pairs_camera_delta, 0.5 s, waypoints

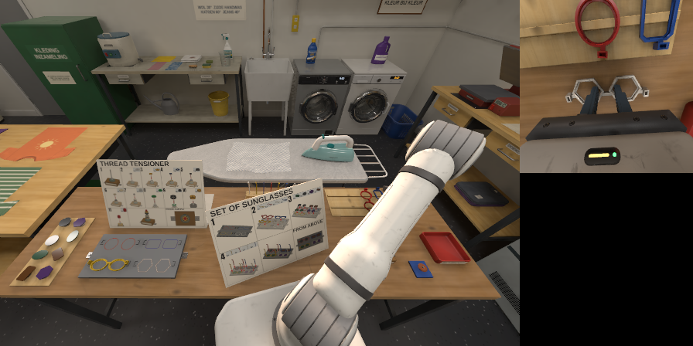R 516 228 871, -1 71 70, 100 1 0, 28. Base. Head -14 44. Camera 1636, 0 -72 -70

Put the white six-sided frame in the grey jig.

position x=-8 y=-18 z=-19 rotation rx=+0.0 ry=-1.5 rz=-1.4 grip=-27 | base forward=+0 left=+0 turn_left=+0.0
